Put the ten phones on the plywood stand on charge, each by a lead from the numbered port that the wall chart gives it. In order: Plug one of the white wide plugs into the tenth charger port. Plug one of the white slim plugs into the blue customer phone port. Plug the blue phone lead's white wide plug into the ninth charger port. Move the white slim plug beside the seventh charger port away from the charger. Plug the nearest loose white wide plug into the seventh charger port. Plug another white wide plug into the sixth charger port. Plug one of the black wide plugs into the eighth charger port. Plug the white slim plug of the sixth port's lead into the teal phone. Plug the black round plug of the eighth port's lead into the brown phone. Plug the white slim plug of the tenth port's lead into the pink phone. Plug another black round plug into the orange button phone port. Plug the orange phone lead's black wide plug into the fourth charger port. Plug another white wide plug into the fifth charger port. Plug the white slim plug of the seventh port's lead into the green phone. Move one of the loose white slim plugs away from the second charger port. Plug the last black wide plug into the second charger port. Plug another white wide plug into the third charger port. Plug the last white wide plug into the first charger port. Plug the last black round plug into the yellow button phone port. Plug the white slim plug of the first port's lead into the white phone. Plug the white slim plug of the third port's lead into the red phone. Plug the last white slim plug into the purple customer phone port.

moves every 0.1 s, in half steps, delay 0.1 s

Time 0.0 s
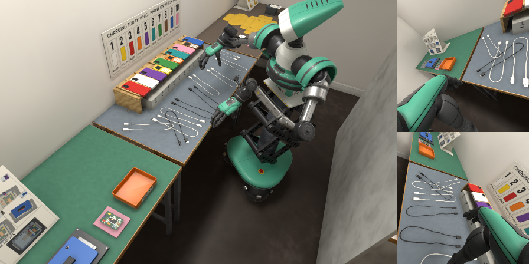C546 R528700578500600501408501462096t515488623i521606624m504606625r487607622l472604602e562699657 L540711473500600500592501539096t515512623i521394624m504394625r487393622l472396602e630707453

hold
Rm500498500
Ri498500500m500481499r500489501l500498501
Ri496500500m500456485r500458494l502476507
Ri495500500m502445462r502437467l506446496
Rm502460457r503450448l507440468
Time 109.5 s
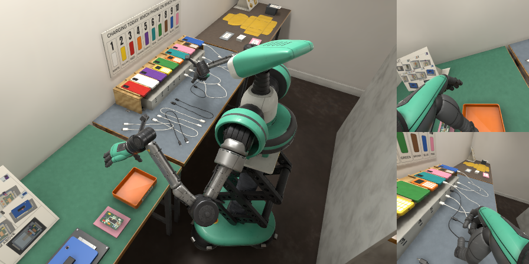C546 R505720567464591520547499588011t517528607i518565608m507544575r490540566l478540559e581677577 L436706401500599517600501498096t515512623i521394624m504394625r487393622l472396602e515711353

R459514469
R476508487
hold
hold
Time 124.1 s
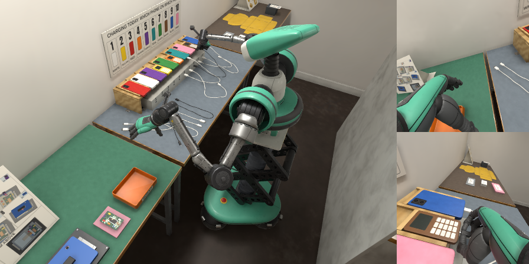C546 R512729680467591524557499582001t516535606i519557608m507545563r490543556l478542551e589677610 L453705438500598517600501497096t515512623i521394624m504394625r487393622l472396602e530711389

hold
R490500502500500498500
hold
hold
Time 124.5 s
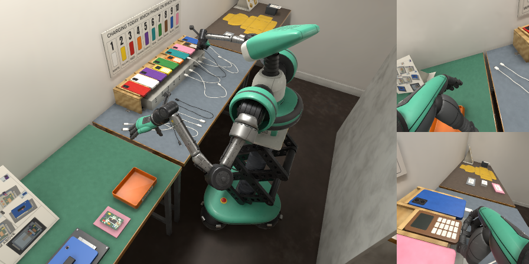C546 R511729680469592523557499582001t517535606i519557608m507545563r490543556l478542551e588677610 L453705438500598517600501497096t515512623i521394624m504394625r487393622l472396602e531711389

R494500501t504513493i502487492
R496500499t502504498i501495498
R498498499t500499500i499500500
Ri499502500e500492498
R501500498500496500500t500497501i499503500
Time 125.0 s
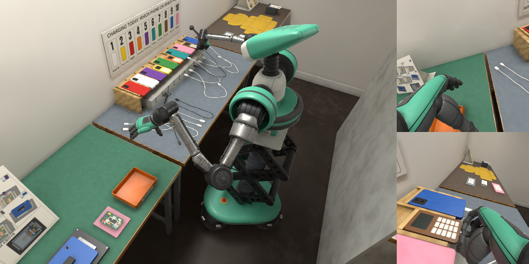C546 R511729680468592523557499582001t517535605i519557608m507545563r490543556l478542551e588677610 L453705438500598517600501497096t515512623i521394624m504394625r487393622l472396602e531711389

R505502497500492502500t500497501i500503500
R511506495500486502500t500494501i499506499m500500502r500499501l500499501
R513504495499484502500t500497500m500499506l500500503
R511504495499486502500t501499500r500498506l501498505
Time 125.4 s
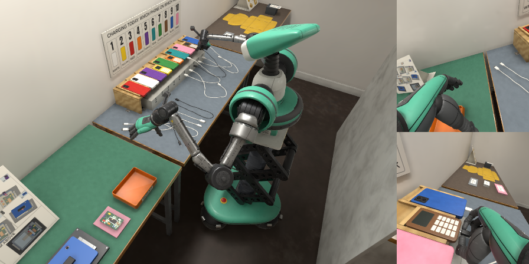C546 R512729679467592522553499585006t517532606i519560608m507545563r490543556l478542551e592676611 L453706438500598517600500497096t515512623i521394624m504394625r487393622l472396602e531711389

R507502496500490500500m500500506r500499504l501499503
R503500497500494500500m499500506r500498507l501498504
R502500500r500499505
Rm500500503l501499503
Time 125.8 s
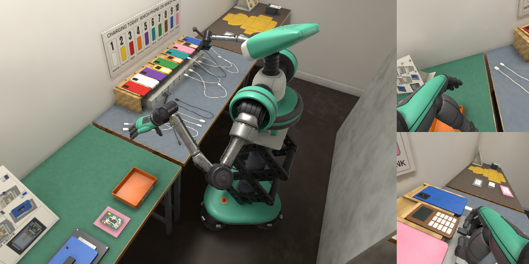C546 R514730678464591519545500589009t517530606i518565608m506544571r490541562l478540556e598676612 L453706438500598517600500497096t515512623i521394624m504394625r487393622l472396602e531711389

Rr500500502
Rt500503500i500497500m500500501
Rt500505500i500495500l500500501
hold
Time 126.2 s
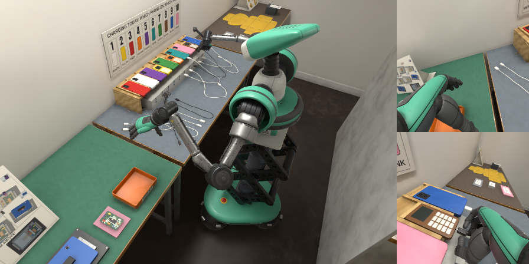C546 R514730678464591518545500589007t518531606i518563608m506544574r490540566l479539559e598676612 L453706438500598517600501497096t515512623i521394624m504394625r487393622l472396602e531711389

Ri501495500
R502500501i501495500
Rt500501500i500495500
Rt500500499i500498499
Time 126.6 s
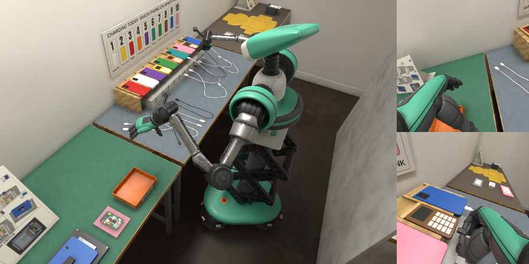C546 R514730678464591518545500589001t517534607i519558608m506543574r490540566l479539560e598676612 L453706438500598517600500497096t515512623i521394624m504394625r487393622l472396602e531711389

Rt501508495i501493495m500500497r500501498l500501498
R498500500t502514491i503487491r500500497l501500497
Rt502515491i503486491m500500497r500500497l501501497
R496498501t502516491i503485491m500500497r500500497l501501497
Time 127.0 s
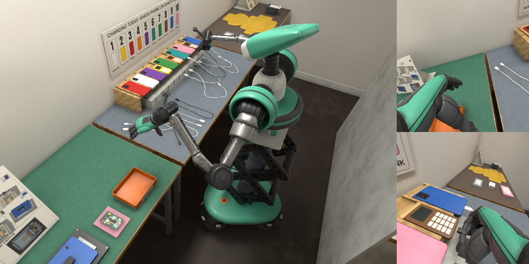C546 R514730678464591518545500589000t518536605i519556607m506544572r490541564l479539558e598676612 L453706438500598517600501497096t515512623i521394624m504394625r487393622l472396602e531711389

Rt502516492m500500497r500500497
Rm500500497r500500497l500500498
Ri503485491m500500497r500500497l500500498
hold
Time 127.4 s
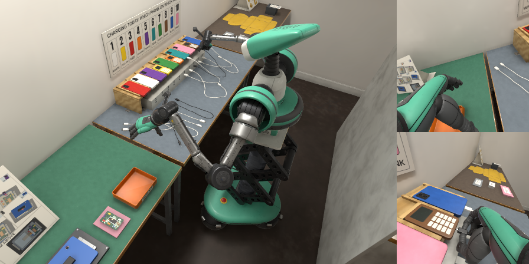C546 R514730678464591518545500589000t517536605i519556607m506544568r490540560l479540554e597676612 L453705438500598517600501497096t515512623i521394624m504394625r487393622l472396602e531711389

R496498501500502500500m500500497r500501497l500501498
R496498501497504497500
R494496501496508493500
R492498500500510500500m500501498r500501499l500501499
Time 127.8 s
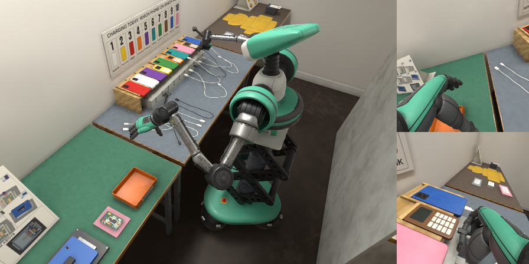C546 R514730679466592518547500588000t517536605i519556607m506544565r490541557l478541552e596676612 L453705438500598517600501497096t515512623i521394624m504394625r487393622l472396602e531711389

R490500500504508507500
R490498502500504502500
R488496503496502493500r500501499
R488498503500500498500
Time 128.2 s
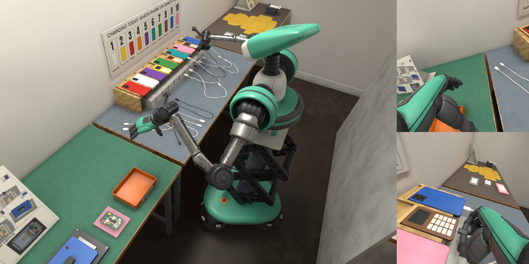C546 R514730679467592520552500586000t515536605i519556607m506545563r490542557l478542551e594676611 L453705438500598517600501497096t515512623i521394624m504394625r487393622l472396602e531711389

R486500503504500507500
R486500503
R484498504498498499500
hold
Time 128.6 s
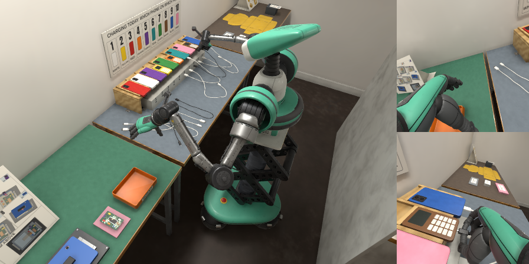C546 R514730679465591521552500585000t515537605i519556607m506545563r490543556l478542551e593676611 L453705438500598517600501497096t515512623i521394624m504394625r487393622l472396602e531711389

R483498504
R483498504500500500500
hold
hold
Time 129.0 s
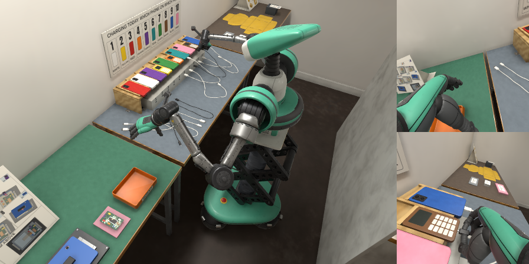C546 R513730679467592520552500585000t514537605i519556607m506545563r490543556l478542551e592676611 L453705438500598517600501497096t515512623i521394624m504394625r487393622l472396602e531711389

R483500504499500496500
R483500504496502493500
R480498503500502500500
R480498503504502507500
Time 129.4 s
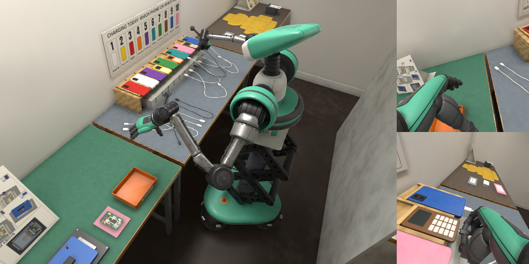C546 R513730679469593520554500584000t513537605i519556607m506545563r490543556l478542551e590676610 L453705438500598517600501497096t515512623i521394624m504394625r487393622l472396602e531711389

R481500505500502502500
R479500505496500493500
R479498505498498499500
R478500503502498508500
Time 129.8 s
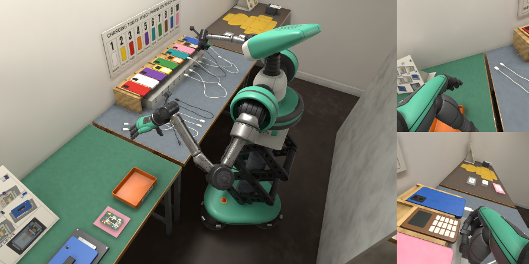C546 R512730680470593521555499583000t512537604i519556607m506545563r490543556l478542551e588677609 L454705438500598517600501497096t515512623i521394624m504394625r487393622l472396602e531711389

R480500503501498506500
R479498505498498499500
hold
R480498503500498498500
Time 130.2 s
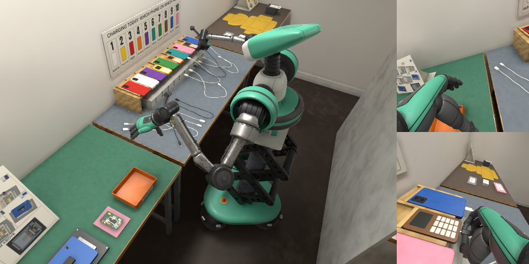C546 R511730680467592521555500584000t513537605i519556607m506545563r490543556l478542551e588677609 L454705438500598517600501497096t515512623i521394624m504394625r487393622l472396602e531711389

R486500501500498498500
hold
hold
R488500501t505511494i502488494
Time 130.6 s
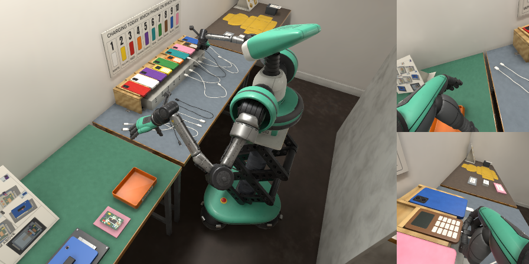C546 R511730680468593521555500584000t513537605i519556607m506545563r490543556l478542551e587677609 L453705438500598517600501497096t515512623i521394624m504394625r487393622l472396602e531711389

R490500500t502504498i501496498
R494500500t500499500i499500500
R496498501500500500500t500499500i499501500e498492500
R498500500500500500500t500498500i499501500
